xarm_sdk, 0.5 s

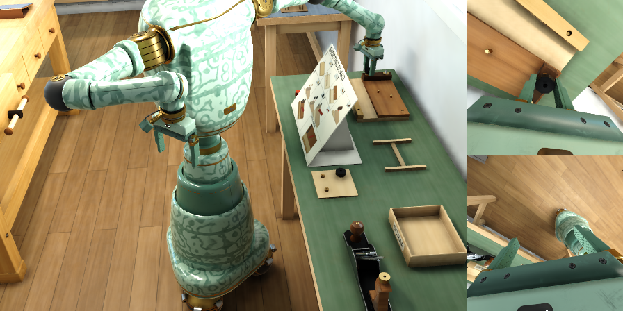R 329 -380 298, -1 0 -100, -99 -15 1, 110. L 238 741 70, 0 0 -100, -91 42 0, 34. Base. Camera 1286 -1091 1157, -58 56 -59, 72 70 -4
right.set_servo_cartesian([328.8, -379.6, 298.3, 179.3, 0.1, -81.2])
right.set_gripper_position(850)
left.set_servo_cartesian([237.5, 741.2, 70.2, -180.0, -0.1, -114.6])
left.set_gripper_position(266)
base.move(0.0, 0.0, 0.0)

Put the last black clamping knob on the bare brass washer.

right.set_servo_cartesian([328.9, -379.6, 298.2, 179.3, 0.1, -81.2])
left.set_servo_cartesian([237.1, 741.6, 75.5, -180.0, -0.1, -115.1])
left.set_gripper_position(374)
base.move(-0.1, -0.1, 0.0)
